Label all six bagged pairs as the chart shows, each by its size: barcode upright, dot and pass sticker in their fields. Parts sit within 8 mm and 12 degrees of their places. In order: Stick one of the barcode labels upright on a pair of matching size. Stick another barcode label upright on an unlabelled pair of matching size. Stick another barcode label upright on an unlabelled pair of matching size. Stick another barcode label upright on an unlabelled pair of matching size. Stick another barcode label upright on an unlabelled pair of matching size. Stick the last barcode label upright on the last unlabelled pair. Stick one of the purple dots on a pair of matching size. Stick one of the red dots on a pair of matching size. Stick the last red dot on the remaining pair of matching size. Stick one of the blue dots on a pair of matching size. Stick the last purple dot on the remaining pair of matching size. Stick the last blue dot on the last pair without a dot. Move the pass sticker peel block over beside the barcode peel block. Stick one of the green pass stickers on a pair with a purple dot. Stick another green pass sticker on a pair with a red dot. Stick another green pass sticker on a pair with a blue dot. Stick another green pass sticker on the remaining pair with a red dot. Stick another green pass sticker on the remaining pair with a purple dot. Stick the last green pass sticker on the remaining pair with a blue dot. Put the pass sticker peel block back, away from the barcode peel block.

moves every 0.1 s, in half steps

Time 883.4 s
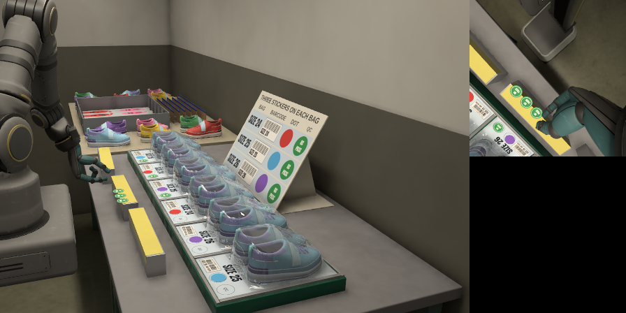C517 R413602549584542534461591485002t513529604i513550605m506537562e399499490

hold
R500522500
R501544504500502500500
R503552504
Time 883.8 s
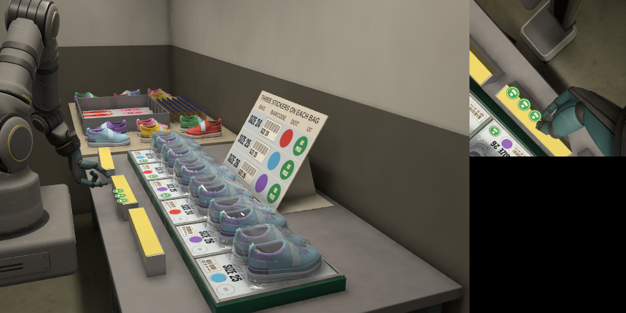C517 R413607549584542533461591485002t513529604i513550605m506537562e399501493

R507546503
R511536502
R515530504
R519522505
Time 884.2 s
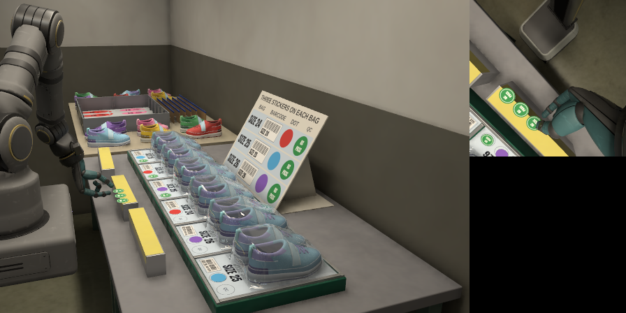C517 R414614550585542533461591485002t513529604i513550605m506537562e399506498

R519512505
R517504505
R515498504
R511492502
